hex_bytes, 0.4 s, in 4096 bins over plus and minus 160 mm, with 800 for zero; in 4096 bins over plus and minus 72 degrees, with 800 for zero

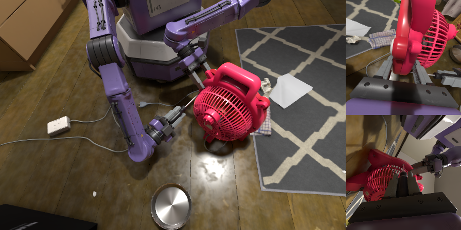R -32 575 347, 69 0 73, -47 -76 45, 25. L 80 518 450, 53 67 -53, -70 -1 -71, 54. Camera 720, -9 86 50, 99 10 0

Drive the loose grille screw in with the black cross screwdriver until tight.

7E582B7FC7F57FFCF3FFB800800800800800800DAC
